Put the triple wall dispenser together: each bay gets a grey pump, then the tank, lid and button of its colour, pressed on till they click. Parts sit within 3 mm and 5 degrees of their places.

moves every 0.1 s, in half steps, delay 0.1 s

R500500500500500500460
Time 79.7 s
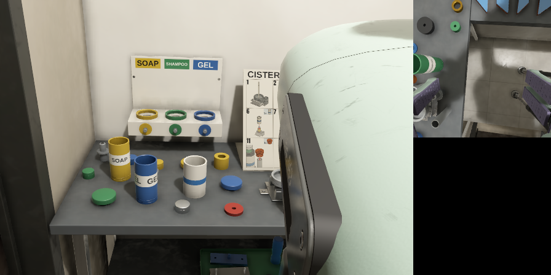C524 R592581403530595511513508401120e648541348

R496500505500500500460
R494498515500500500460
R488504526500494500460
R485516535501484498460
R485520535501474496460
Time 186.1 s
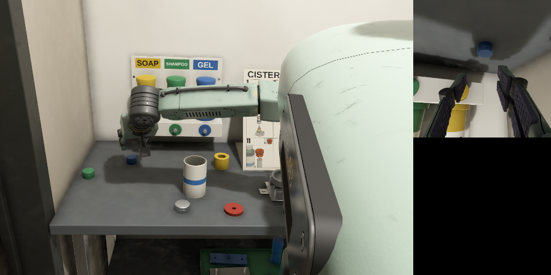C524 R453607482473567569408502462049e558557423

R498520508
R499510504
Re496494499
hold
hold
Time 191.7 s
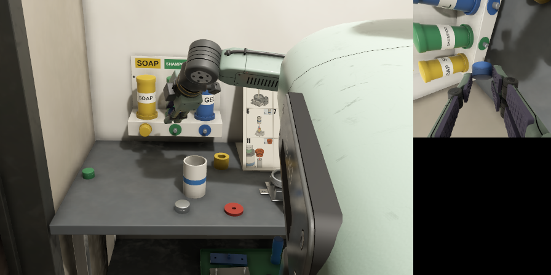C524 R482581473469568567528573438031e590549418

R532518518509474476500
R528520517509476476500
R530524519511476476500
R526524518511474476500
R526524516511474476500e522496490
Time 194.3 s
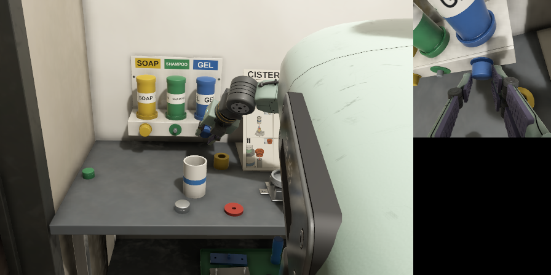C524 R504604492468569565592538504031e605554414

R506500523
R507500527504504499500
R507500531506504500500
R507500531
hold
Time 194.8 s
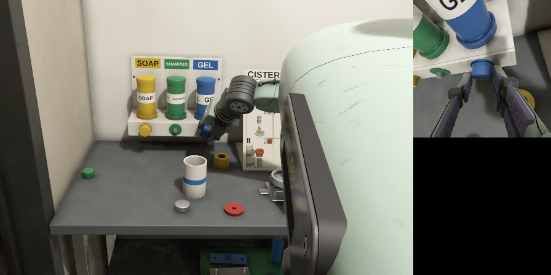C524 R504604493469569565592538504031e604554414

hold
R506500523
R504500516502502501500
R502500509e498494499
R501500502500500500510
R501500502
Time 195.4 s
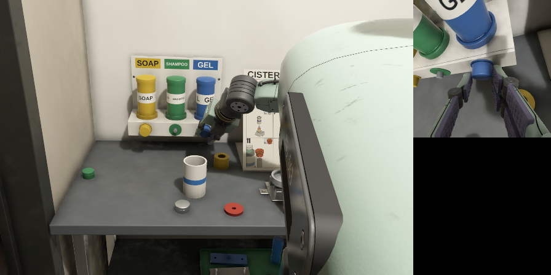C524 R504604493468569565592538504031e604554414

hold
hold
R501498498
R504490495
R507480490
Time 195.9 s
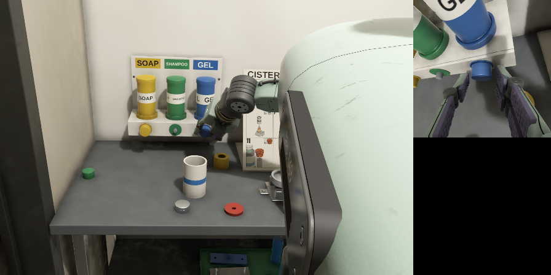C524 R504604493469569565592538504041e604553414

R507460477499500502500
R502444465496502507507e520502489
R482438461491506516500e509512498
R461446463485508523500
R450460471482510526500
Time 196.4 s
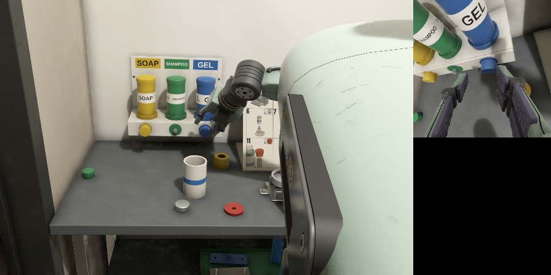C524 R504592486466569564590544501048e608552411

R448476478479512527500
R445486482477512529500
R446490484477510529500
R446494486476512526500e472514517
R447498488474512524500e468514517
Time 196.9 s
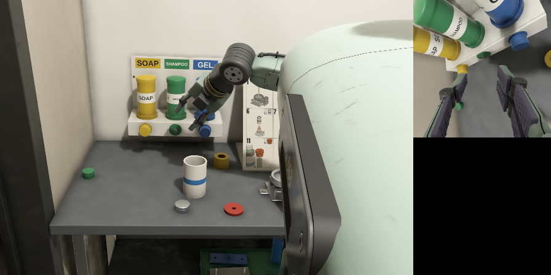C524 R490585480454570554575563482048e602556416

R445500488474512524500e468518517
R447504488473512521500e466520517
R447506488473512521500e464520516
R449510489473512519500e466524515
R449514489471512519500e464524514
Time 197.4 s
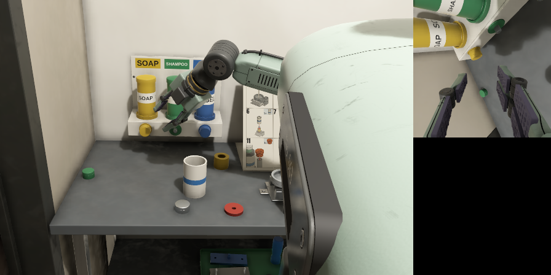C524 R475586477444572542557570457048e592560420

R449516489470512516500e461520513
R451518490469512514500e461520511
R451520490469512514500
R451522490469512512500
R453522490470512510500
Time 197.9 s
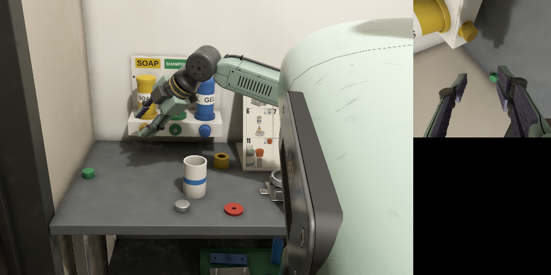C524 R461590474437573527541560431048e581567424

R453524490468514509500
R455524491469514507500
R453526488467512507500e453514503
R453528488467514505500
R455528491468514503500
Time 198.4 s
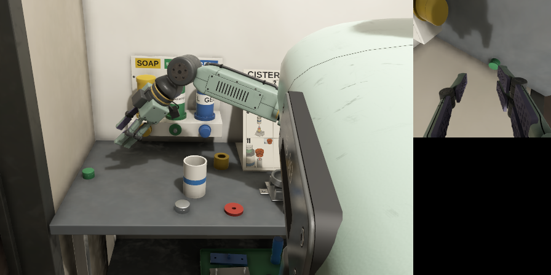C524 R448597471434574512527538412048e568572426

R457530491468514501500
R459530490469514499500
R459530490469514499500
R461528492475510499500
R464528494482508499500
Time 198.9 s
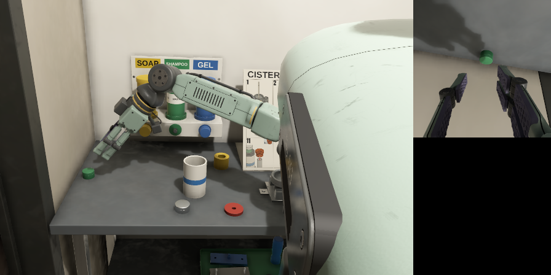C524 R436605468434576498514510401048e553577425

R476524495490506499500
R484520497
R492510500
R498502499500500500500
hold
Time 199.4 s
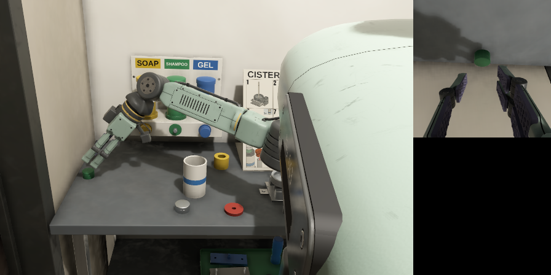C524 R430611467435575494510500401048e545580423

hold
R498504501
R496508501
R494514498
R492522500e492504500
R488528498e492504498
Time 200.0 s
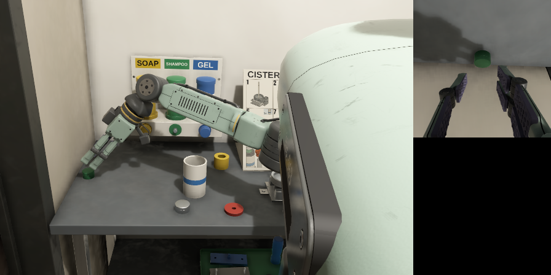C524 R429612467435576494510500401048e545581423

R485530500
R488528498
R490522499
R494512500
R496508499
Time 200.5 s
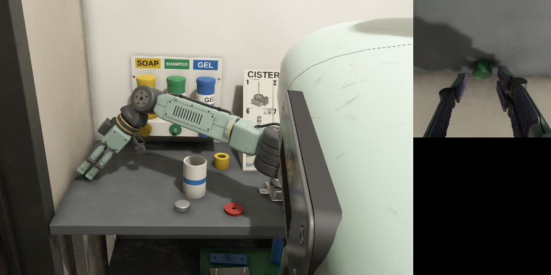C524 R426620467435575493510500401048e542583422

hold
R500502500
R502500501500500500471
R500500500
hold
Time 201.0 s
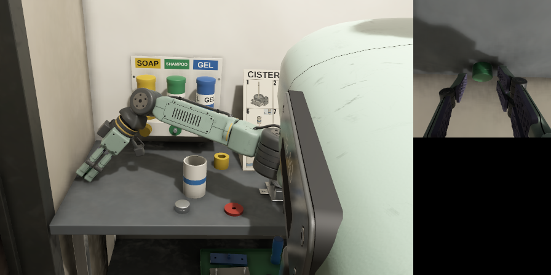C524 R426621466435575494510500401047e542584422

hold
hold
hold
hold
hold
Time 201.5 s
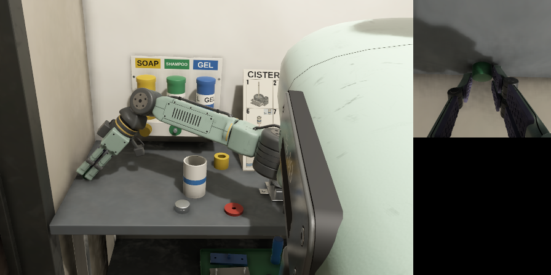C524 R425621466435575494510500401031e541584422

hold
hold
R502490501
R506476502
R517458505504498501500
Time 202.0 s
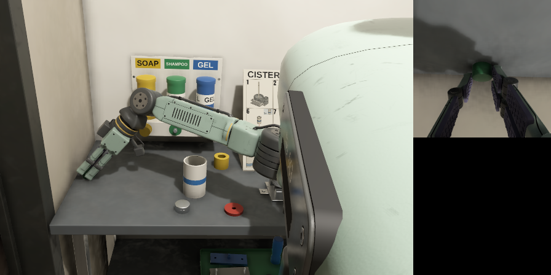C524 R426620466435575494510500401031e542583422

R527446508510496501500
R533448510518492503500
R533456510526490504500e553478510
R528466510530488503500e548478508
R526472510531488501500
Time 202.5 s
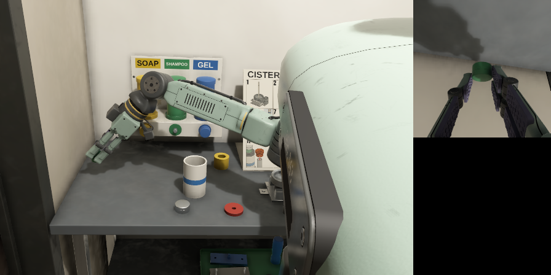C524 R433608469433575501515514402031e551578425

R526478510531488501500
R528478510531488501500
R529480509532488499500
R528482510531490495500
R528482510531490495500e538476499
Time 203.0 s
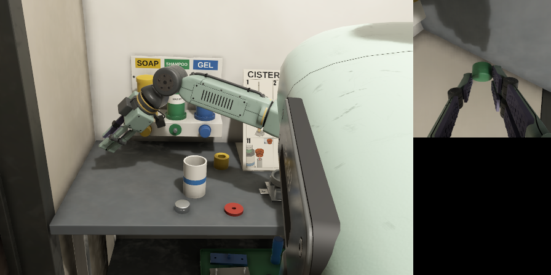C524 R440601471432572515526542413031e563575426

R530484511531490493500
R532486512532490491500
R532486512530490490500
R532488512530490490500
R532490512531492488500
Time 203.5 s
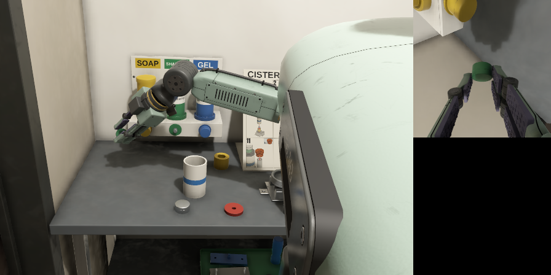C524 R449597474435570530537563432031e572569425

R534492512531492486500e527472493
R533494510530492484500e528472492
R534498512529492481500e523476492
R534500512529492481500e521474492
R534502512529492481500
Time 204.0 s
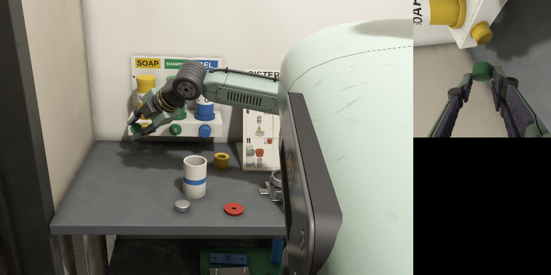C524 R458595478442568545551574456031e579563424

R534504512527492479500
R534506512526492476500
R534506512526494476500
R534508512524494476500
R534510512524494474500
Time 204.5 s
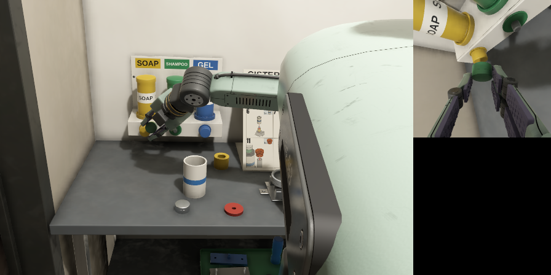C524 R467596481451565559568570479031e584557421

R532510512523494471500e503470490
R532512512521494471500
R531514514519494472500e503494497
R531516514519494472500e506510502
R530518513516496475500e501508502
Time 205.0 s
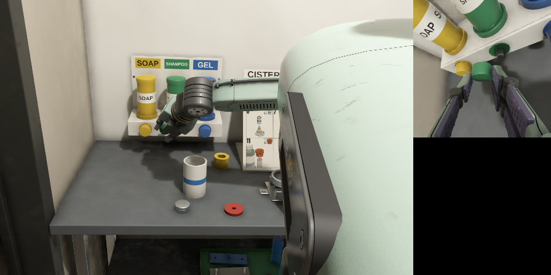C524 R476599484464562569585552498031e585551419

R525518514510498480500
R517520511506498487500
R510518509
R505510506501500498500
hold
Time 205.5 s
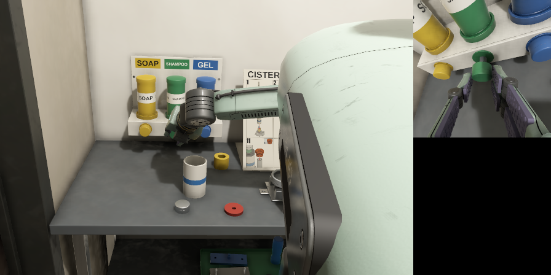C524 R482604488471561574592538504031e586553420

hold
R499500504
R498500508
R498500512
R498500514
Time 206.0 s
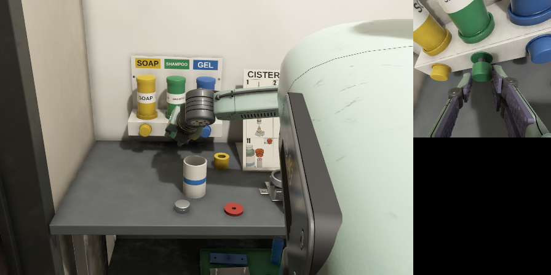C524 R482604489472561574592538504031e585553420

R498502514
R500500515502500501500
R502500515
R504500516502502501500
R506500521
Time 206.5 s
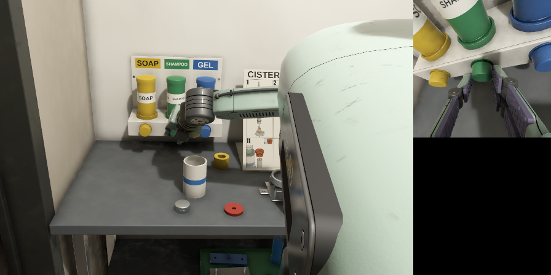C524 R482604492471561574592538504031e585554421

R507500527504504499500
R508500529
R509500534504504499500
R509500534
hold
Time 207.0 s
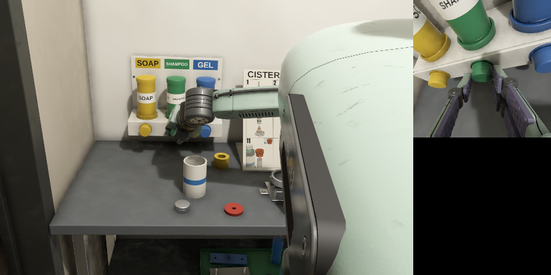C524 R482604492472561574593538504031e584555421

hold
R507500525
R504500516502502501500
R502500509
R501500502500500500510e501494498
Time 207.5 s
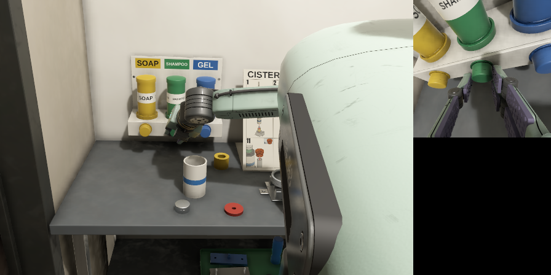C524 R482604492472561574592538504030e584555421

R501500502
hold
hold
R499498498
R502490494
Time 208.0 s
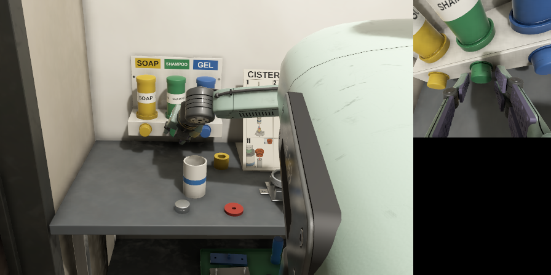C524 R482604493472561574593538504041e584554421

R505480489
R509462478
R507446462500500500525e523494492
R501436446e521496494
R496434436e511500497
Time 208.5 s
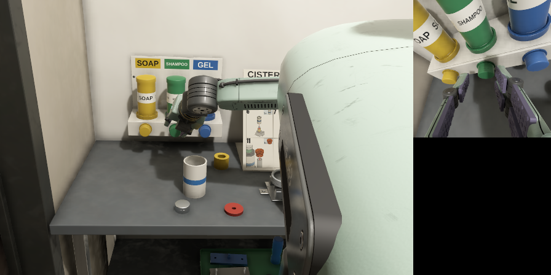C524 R483595486472561574592538504043e588551419

R494438442e507494496
R498450451e502498499
R499466468e501508502
R499482483e501512504
R498492491e499510504
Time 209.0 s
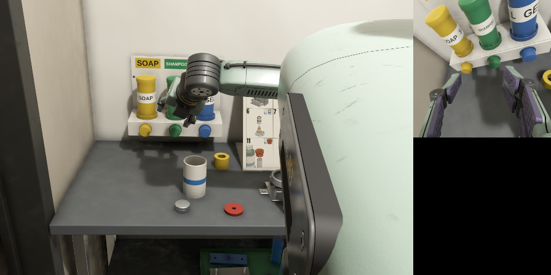C524 R483581473472561574592538504066e590551418

Re502502501
hold
hold
hold
hold
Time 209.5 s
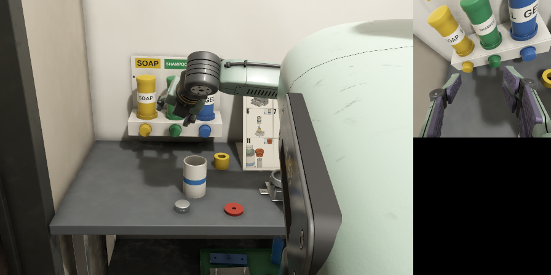C524 R483581472472561574592538504066e590552419

hold
hold
hold
hold
hold
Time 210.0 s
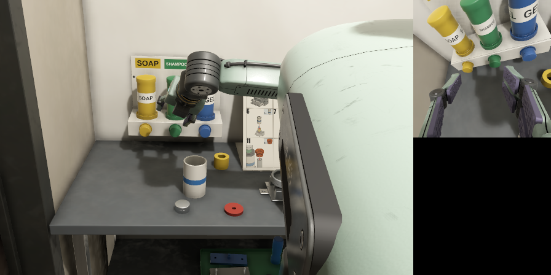C524 R483581472472561574592538504066e590552419

done
